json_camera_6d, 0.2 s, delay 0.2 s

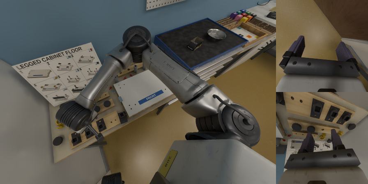R -238 142 446, -23 39 89, -52 72 -46, 51. L -163 857 761, -3 87 49, -92 -21 33, 94. Base. Head -51 62. Camera 1467, 0 -47 -88
{"right": {"position": [-0.238, 0.142, 0.446], "rotation": [0.822, 0.569, -0.037, -0.520, 0.722, -0.457], "gripper": 0.051}, "left": {"position": [-0.163, 0.857, 0.761], "rotation": [-0.389, 0.445, -0.807, -0.921, -0.215, 0.325], "gripper": 0.094}, "base": [0.000, 0.000, 0.000], "head": [-0.893, 1.081]}

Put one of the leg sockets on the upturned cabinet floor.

{"right": {"position": [-0.335, 0.221, 0.464], "rotation": [0.896, 0.318, 0.308, -0.138, 0.862, -0.488], "gripper": 0.051}, "left": {"position": [-0.163, 0.857, 0.761], "rotation": [-0.389, 0.445, -0.807, -0.921, -0.215, 0.325], "gripper": 0.094}, "base": [0.000, 0.000, 0.000], "head": [-0.891, 1.081]}
